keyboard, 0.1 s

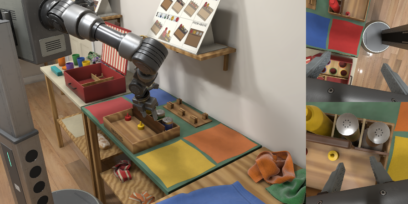R -37 721 1322, 20 93 30, 83 0 -55, 54. L -357 367 1617, 9 98 -15, -84 0 -54, 110. Base. Camera 842, -1 44 90, 100 3 0

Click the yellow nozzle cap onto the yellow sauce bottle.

R> a8 f4 w8 e2
